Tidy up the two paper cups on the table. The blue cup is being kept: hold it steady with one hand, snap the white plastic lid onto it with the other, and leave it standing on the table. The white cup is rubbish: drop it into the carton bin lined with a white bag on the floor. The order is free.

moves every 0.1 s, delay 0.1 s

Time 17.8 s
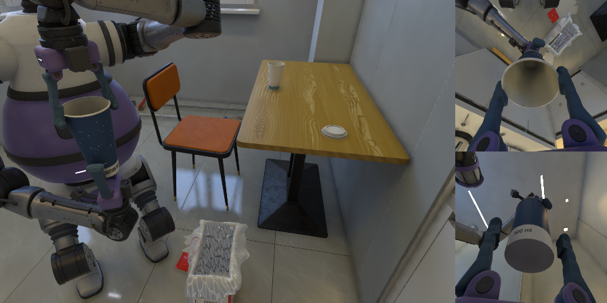C534 R433578368500400500524500403100e356616381 L433560368500600500566499575087e485522427

R500494500 L500505500
R500495500 L500505500
R500497500 L500504500
R500498500 L500502500
L500501500
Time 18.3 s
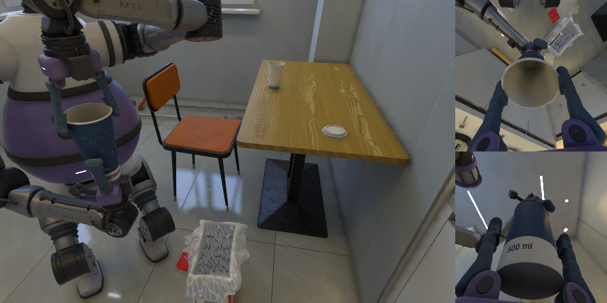C534 R433575368500400500524500403100e355616381 L433563368500600500566500575087e485524426

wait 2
L500499500
L500497500
L500497500498500499500
L500498500497500499500
L500501500
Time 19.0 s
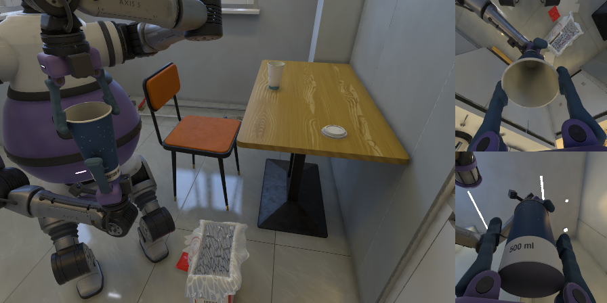C534 R433574368500400500524500403100e355616381 L433562368501600499566500575087e485523427

L500503500
L500503500
hold
R500499500500500500470
hold
hold
